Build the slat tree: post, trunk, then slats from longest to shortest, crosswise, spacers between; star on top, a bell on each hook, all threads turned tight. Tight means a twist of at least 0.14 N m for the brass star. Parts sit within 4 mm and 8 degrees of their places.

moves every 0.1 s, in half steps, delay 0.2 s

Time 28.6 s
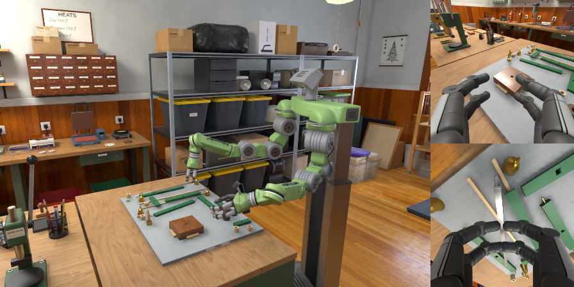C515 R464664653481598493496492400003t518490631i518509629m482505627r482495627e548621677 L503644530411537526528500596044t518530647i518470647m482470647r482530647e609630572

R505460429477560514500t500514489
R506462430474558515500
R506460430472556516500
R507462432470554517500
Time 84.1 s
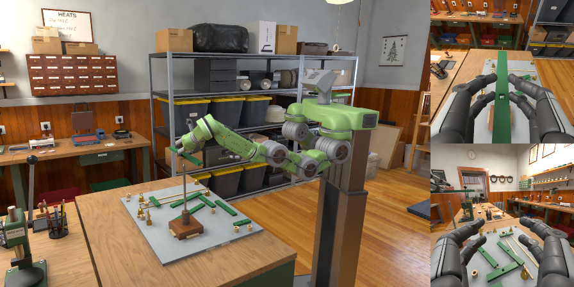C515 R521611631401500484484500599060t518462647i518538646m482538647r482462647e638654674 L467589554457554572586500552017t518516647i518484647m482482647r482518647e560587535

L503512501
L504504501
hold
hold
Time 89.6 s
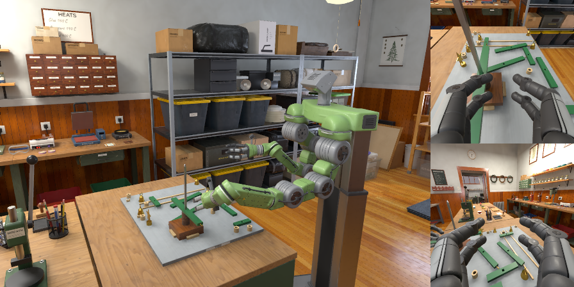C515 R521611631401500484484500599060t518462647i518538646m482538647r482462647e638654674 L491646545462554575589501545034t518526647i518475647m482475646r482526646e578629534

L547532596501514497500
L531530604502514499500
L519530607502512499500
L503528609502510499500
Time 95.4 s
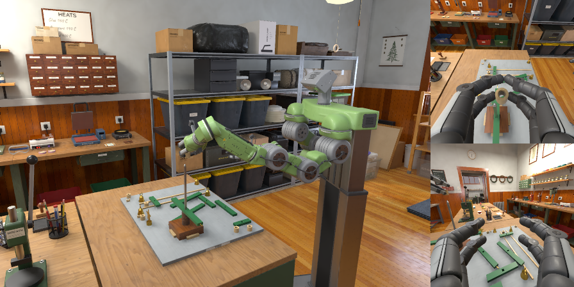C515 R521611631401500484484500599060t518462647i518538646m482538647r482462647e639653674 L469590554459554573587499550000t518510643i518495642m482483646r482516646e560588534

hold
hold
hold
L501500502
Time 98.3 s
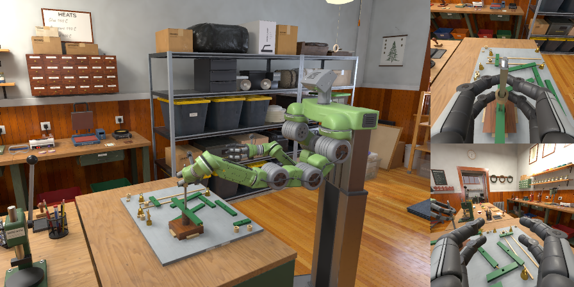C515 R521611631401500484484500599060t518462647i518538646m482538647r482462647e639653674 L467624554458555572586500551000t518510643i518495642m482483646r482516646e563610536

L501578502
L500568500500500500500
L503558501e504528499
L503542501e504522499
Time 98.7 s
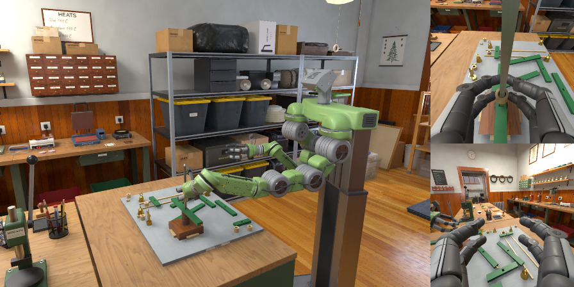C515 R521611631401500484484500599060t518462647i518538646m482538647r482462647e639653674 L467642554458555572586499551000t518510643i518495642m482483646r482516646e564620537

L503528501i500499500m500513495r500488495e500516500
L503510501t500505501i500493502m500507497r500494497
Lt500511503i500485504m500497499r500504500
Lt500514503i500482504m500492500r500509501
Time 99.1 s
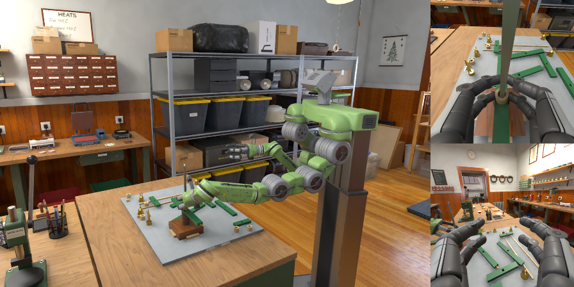C515 R521611631401500484484500599060t518462647i518538646m482538647r482462647e638654673 L467649554458555572586499551002t518511643i518493642m482483646r482517646e565623537

Li500486503m500492500r500509501
Lm500494501
Lr500502501
Lr500501500
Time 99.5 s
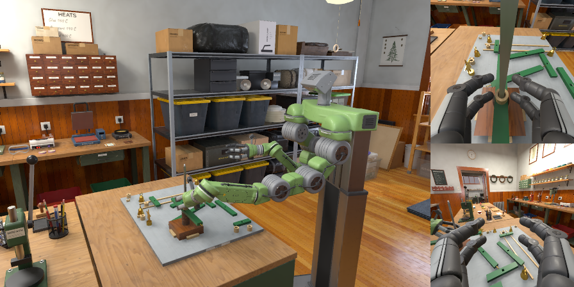C515 R521611631401500484484500599060t518462647i518538646m482538647r482462647e638654673 L467649554458555572586499551033t518525646i518476646m482475646r482525646e565623537

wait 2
R491478492503498495500t500504500i500496500m500496500r500504500 L509486489t500501500i500498500m500499500
R480456484505494490500t500510500i500491500m500490500r500510500e435496459 L516470473
R466432474509490484500t500503500i500497500m500497500r500503500e399482439 L524456460i500499500e502490489
R456416464512488479500t500510497i500485497m500485497r500515497 L532450451
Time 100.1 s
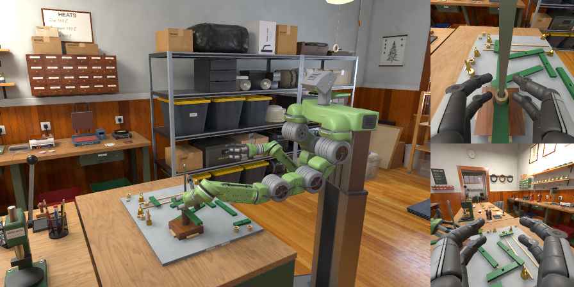C515 R520610631401501483483500599059t518463647i518537646m482537647r482462647e636654672 L467648553458555572586499551035t518525646i518475647m482474647r482526647e565623536

R448412458513486475500t500504500i500497500m500496500r500504500 L543460441
R442422454514482472500t500504500i500496500m500496500r500504500 L555476433
R431452447518476471500t500505499i500493499m500492499r500507499e355424439 L564488428
R423490442517470469500t500515495i500479493m500479493r500521493e356446449 L568496426e516504480
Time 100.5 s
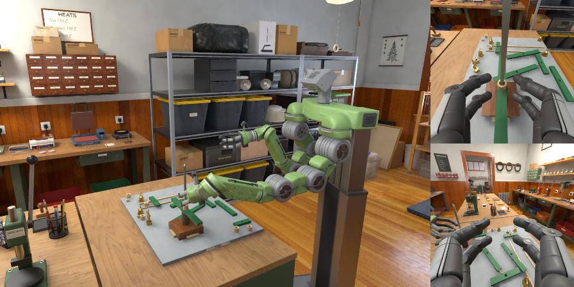C515 R508592622405519475473495596037t518473646i518527646m482526646r482474646e605640655 L475639541457555572586500551037t518526646i518473647m482473647r482526647e570622530

R420528445514468472500t500502500i500498500m500497500r500503500e383466468 L568500426
R426556451511470477500t500495502i500507502m500508502r500493502 L567498424
R439578457507472483500t500491503i500512504 L567500429
R447588463504474486500r500493502 L563496436
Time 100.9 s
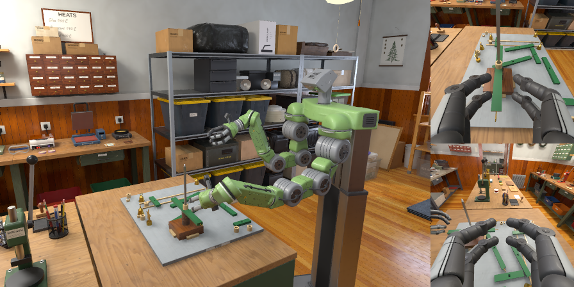C515 R492594609418542460453492588020t518481645i518517644m482516644r482484644e581632648 L489638524457555572586500552037t518526646i518473647m482473647r482526647e578623522

R453596467502478489500 L550498454
R456602470501478489500 L532498470
R460606476499480492500e484536503 L514500487e502486489
R463610479499484496500 Le501486497
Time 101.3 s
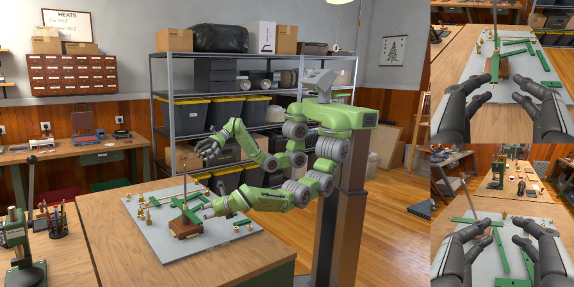C515 R481612600431551448437494577036t518474646i518526646m482525646r482474647e576634649 L500638512457554572586500551037t518526646i518473647m482473647r482526647e583621517

R468612481499486496500
R473610482497486497500 L503496503
R475610483497486497500
R475610481497486497500
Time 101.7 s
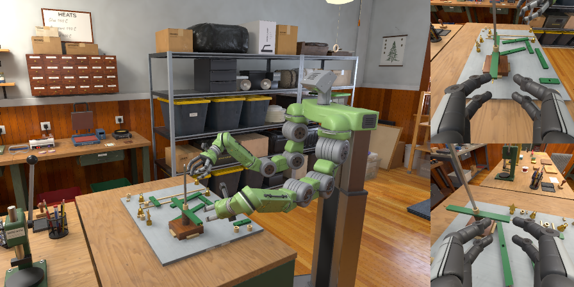C515 R473635595441554440427497569036t518474647i518526646m482525646r482474647e574642650 L501638511458555572586499551037t518526646i518473647m482473647r482526647e583620517

R473608484499486498500
R477602487499488498500
R485582492
R495556497
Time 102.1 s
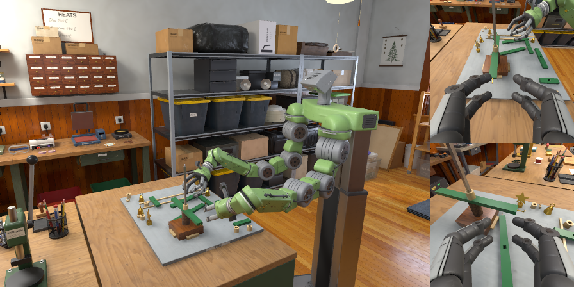C515 R468654591448554434421499561036t518474647i518526646m482525646r482474647e572645650 L501638511458555572586499551037t518526646i518473647m482473647r482526647e583620517

R503530501500500500500
hold
hold
hold
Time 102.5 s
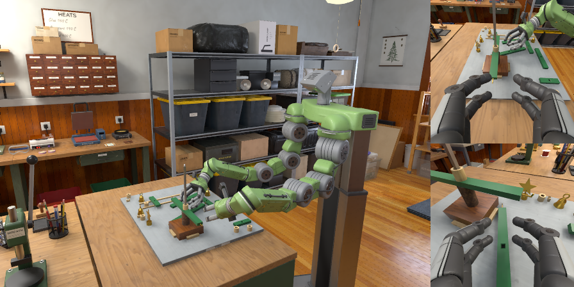C515 R466667589451554432419500558036t518474647i518526646m482525646r482474647e571648650 L501638511458555572586499551037t518526646i518473647m482473647r482526647e583620517

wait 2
R501500504
L503496503
R501498504
hold
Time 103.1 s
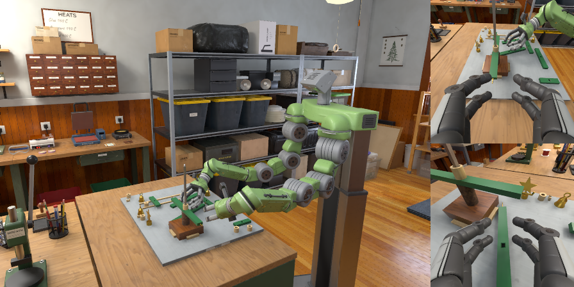C515 R466668589451555432419500559036t518474647i518526646m482525646r482474647e571648650 L501638511458555572586499551037t518526646i518473647m482473647r482526647e583620517

L501498504
hold
R503506503
R503518503
R503528503497500499500
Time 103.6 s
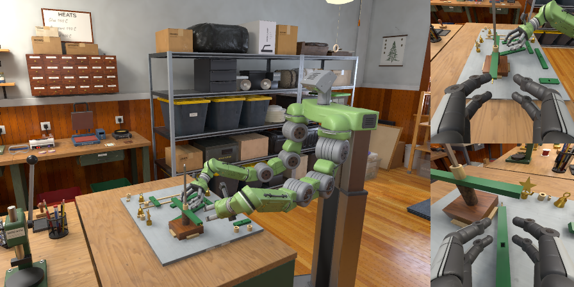C515 R466668590451555432419500559036t518474647i518526646m482525646r482474647e571648650 L501638511458555572586499551037t518526646i518473647m482473647r482526647e583620517

R501532504
R501530504500500500500
R503524501
R503516501
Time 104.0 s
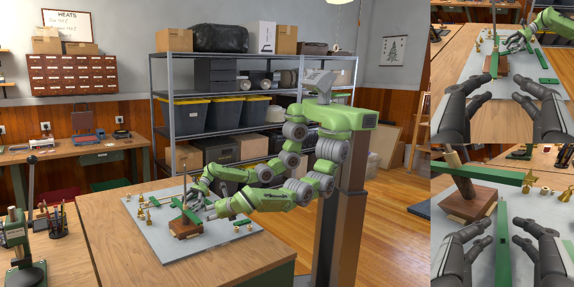C515 R466675590451554432419500559036t518474647i518526646m482525646r482474647e572650650 L501638511458555572586499551037t518526646i518473647m482473647r482526647e583620517

hold
hold
Rt500503500i500498500m500498500r500503500
Rt500505500i500496500m500496500r500505500
Ri500496500r500506500
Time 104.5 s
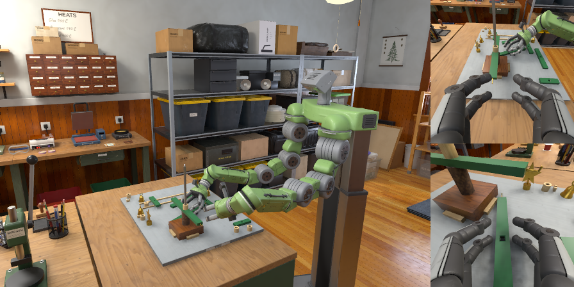C515 R466677590451554432419500559035t518475647i518526646m482525646r482474647e572650650 L501638511458555572586499551037t518526646i518473647m482473647r482526647e583620517

Rt500505500i500496500m500496500r500506499
Rt500505500i500496500m500496500r500506499
Ri500496500m500496500r500505500
Rt501500500i500499500m500499500r500501500
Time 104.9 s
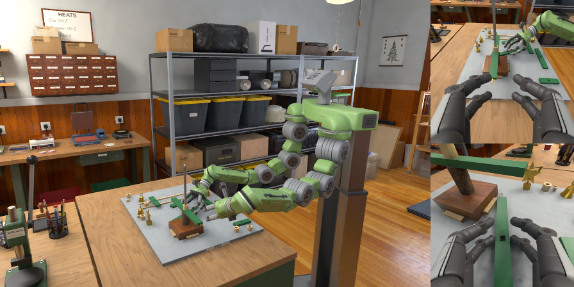C515 R466677590451555432419500559025t518480646i518521646m482521646r482480647e572650650 L501638511458555572586499551037t518526646i518473647m482473647r482526647e583620517

R503500501t500503498i500496498m500495498r500505498
Rt500507497i500489496m500488496r500512495
Rt500512495i500483493m500481492r500519492
Rm500481493r500519493
Ri500492497r500518493
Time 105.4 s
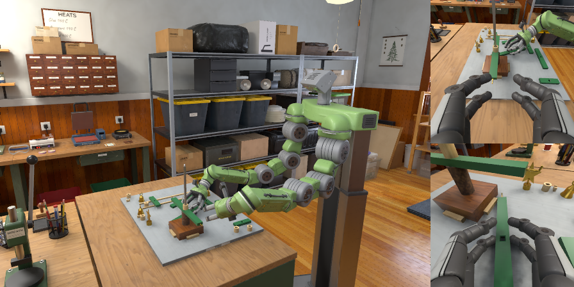C515 R466677590451554432419500559014t519486645i518515645m482520646r482482646e572650650 L501638511458555572586499551037t518526646i518473647m482473647r482526647e583620517

Rt500500501i500500501m500486495r500514495
Rt500493503i500510504m500496499r500504499
Rt500492503i500511504m500497499r500503499
R501496502t500493503i500509504m500497501r500502501
R501476502m500496501
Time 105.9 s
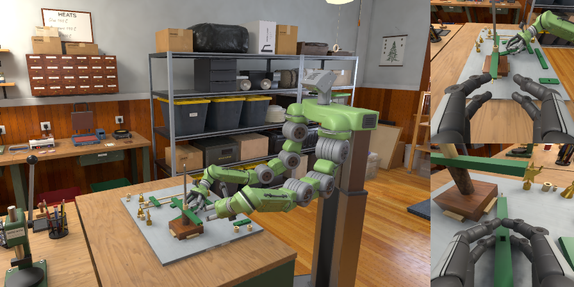C515 R466677590451554432419500559001t519491644i518507642m482519646r482482646e572650650 L501638511458555572586499551037t518526646i518473647m482473647r482526647e583620517

R502452506m500495501
R501436523m500494500r500504500
R499434547m500494499r500505499
R496448575m500494498
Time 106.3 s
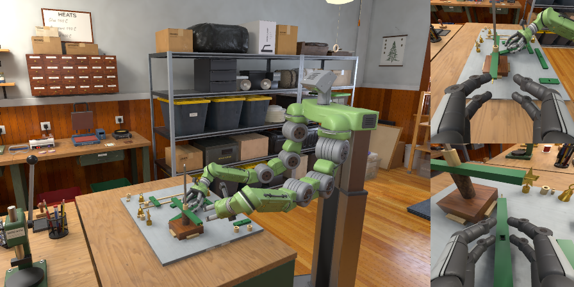C515 R466671591451555432419500559017t519484646i518516646m482519648r482480648e572648651 L501638511458555572586499551037t518526646i518473647m482473647r482526647e583620517

R496466601m500494498r500507498
R495474611m500493498
R495472611m500493497r500508497
R495464605
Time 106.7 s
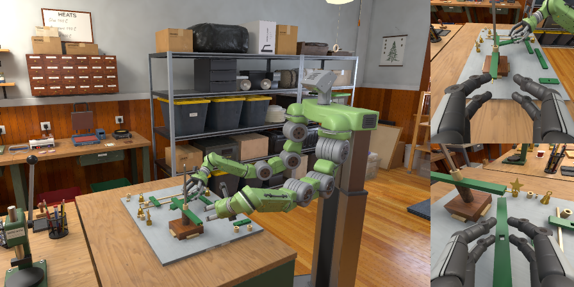C515 R466661608451554432419500559017t519484646i518516646m482519648r482480648e571646658 L501638511458555572586499551037t518526646i518473647m482473647r482526647e583620517

R495452592m500492497r500509497
R498440551r500509497
R502436506r500510497
R504440454m500491496
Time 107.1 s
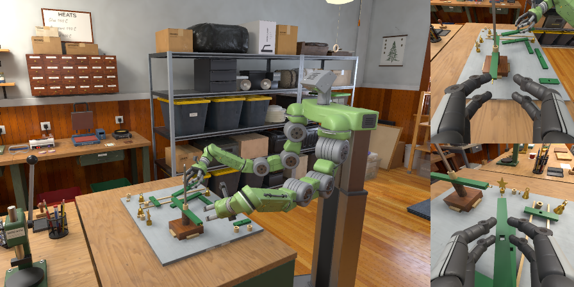C515 R465654626451554432419500559017t519484646i518516646m482519647r482481648e569643664 L501638511458555572586499551037t518526646i518473647m482473647r482526647e583620517

R506448418r500510496
R508462398m500490496r500511496
R508468394m500490497
R507474396m500489497r500511496
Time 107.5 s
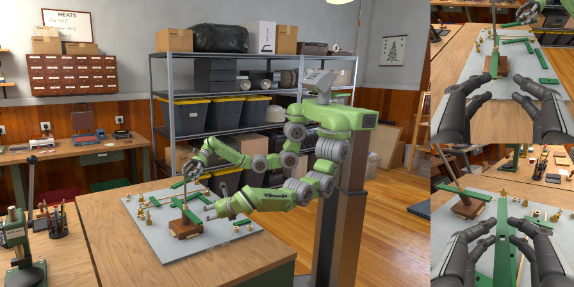C515 R465641616451555432419500559017t519484646i518516646m482519647r482481647e567637659 L501638511458555572586499551037t518526646i518473647m482473647r482526647e583620517

R508476404
R507482428m500488496r500512496
R507486451
R505492477m500487496
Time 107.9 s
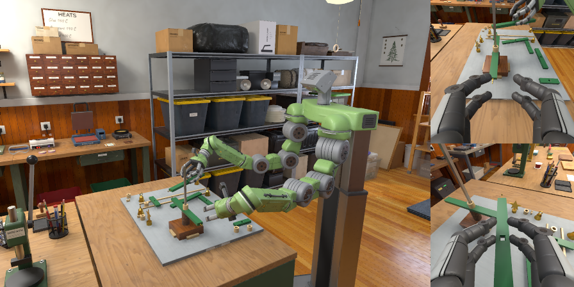C515 R466636594451555432419500559017t519484646i518516646m482519647r482482647e565635650 L501638511458555572586499551037t518526646i518473647m482473647r482526647e583620517

Rr500513496
Rm500486496
Rr500513495
Rm500486495
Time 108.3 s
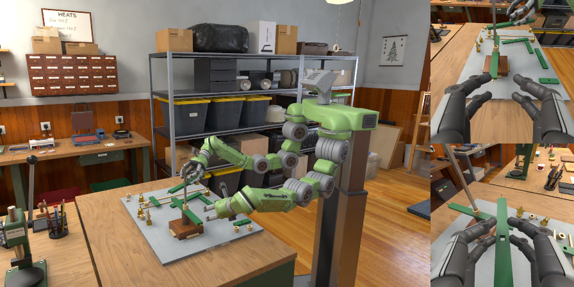C515 R466635590451555432419500559017t519484646i518516646m482519647r482482647e565634649 L501638511458555572586499551037t518526646i518473647m482473647r482526647e583620517

Rm500485495r500514495
B501501500
Rr500515495 B501503500
Rm500484494 B502505499
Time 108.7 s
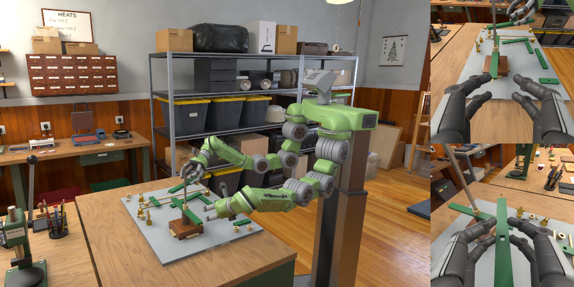C515 R466635590451555432419500559017t519484646i518516646m482519647r482482647e565634649 L501638511458555572586499551037t518526646i518473647m482473647r482526647e583620517

B503506499
B503507499
Rm500483494r500516494 B503508499
B504509498
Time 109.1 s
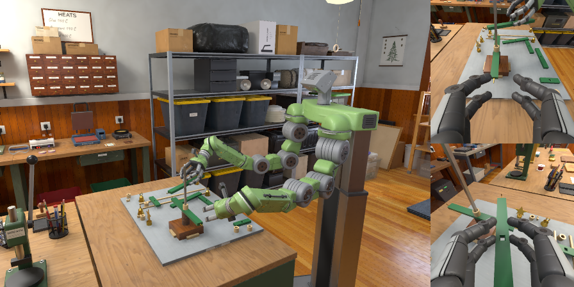C515 R466635588451554432419500559017t519484646i518516646m482518647r482482647e564634646 L500638509458555572586499551037t518526646i518473647m482473647r482526647e582620515

Rr500517494 B504509498
B504509498
Rm500482493 B504509499
Rr500518493 B504509499
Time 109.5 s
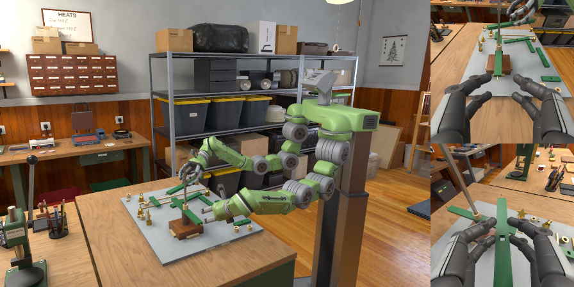C515 R465635585451555432419500559017t519484646i518516646m482518647r482482647e564634642 L499638505458555573586499550037t518526646i518473647m482473647r482526647e581620511

B504508498
Rm500481493 B504508498
B503507499
Rr500519493 B502505499
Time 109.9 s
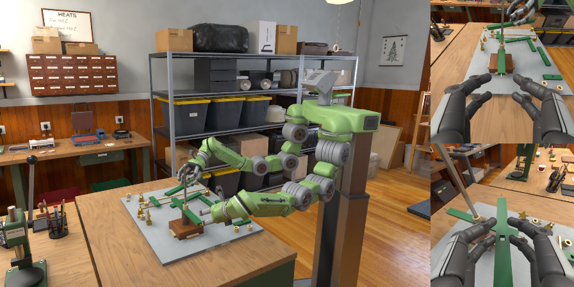C515 R463635582450555433420500560017t519484646i518516646m482518647r482482647e563634639 L497638502459555573587499550037t518526646i518473647m482473647r482526647e579620507

B502503499
Rm500480492
Rr500520492
hold
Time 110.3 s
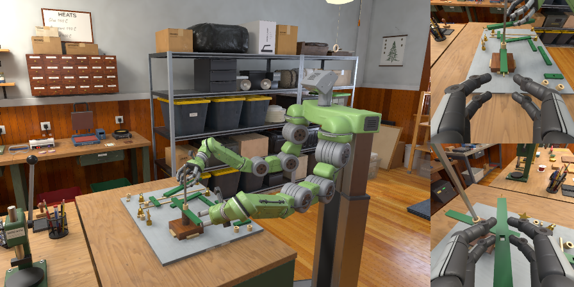C515 R463635580450555433420500560017t519484646i518516646m482518647r482482647e562634637 L496638500459555573587499550037t518526646i518473647m482473647r482526647e578620506

hold
Rm500479492r500521492
hold
Rm500479491r500521491
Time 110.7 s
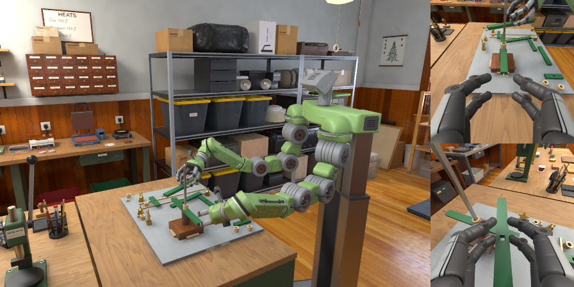C515 R463635580450554433420500560017t519484646i518516646m482518647r482482647e562634638 L496638501459555573587499550037t518526646i518473647m482473647r482526647e578620506

Rr500522491
hold
Rm500478491
Rr500523491
R504490499500502500500
R505472490500504500500r500523490
R506446481500508500500
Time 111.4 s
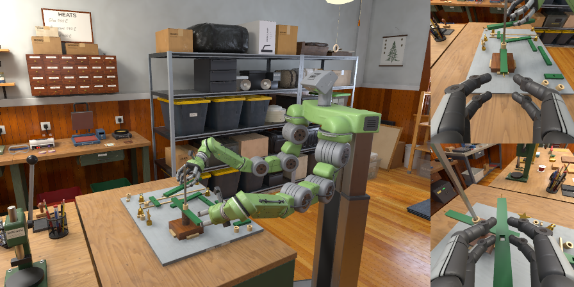C515 R463635580450555433420500560017t519484646i518516646m482518647r482482647e562634637 L496638501459555573587499550037t518526646i518473647m482473647r482526647e578620506

R507424472500512500500m500477490r500524490
R511410463500516500500
R512404460500516500500
R510400461500516500500
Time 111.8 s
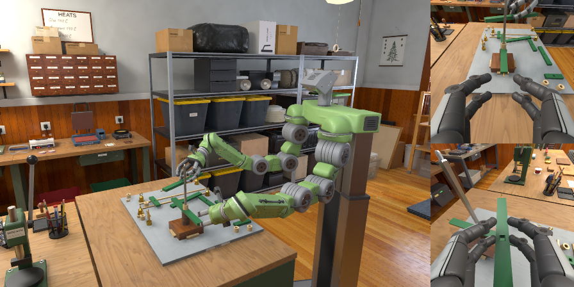C515 R463625576446555436423500564017t519484646i518516646m482518647r482482647e561630634 L496638501459555573587499550037t518526646i518473647m482473647r482526647e578620506

R510400461500516500500r500525489
R510404461501518502500m500476489
R510408461501518502500
R512428456498520501500
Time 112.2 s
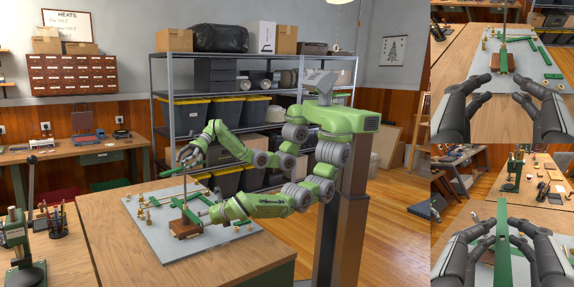C515 R465605567439555443432501573017t519484646i518516646m482518647r482482647e559618626 L496638501459555573587499550037t518526646i518473647m482473647r482526647e578620506

R515460444498522501500r500526489
R514494447500522500500
R510518467501514502500m500475489
R505524490r500526488
